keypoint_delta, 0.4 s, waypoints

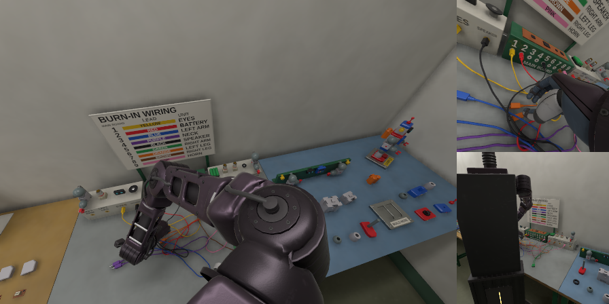R -280 733 239, -11 99 3, 26 0 97, 18, tips 13 25 104, 20 54 105, 5 56 105, -8 34 55, -18 33 50. Base. Head -60 46. Camera 794, 0 72 69, 100 0 0

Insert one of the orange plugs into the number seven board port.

R507527527520500484483500493t500497500i500501500m500500500r500500501l500500500 B500500500 E501500
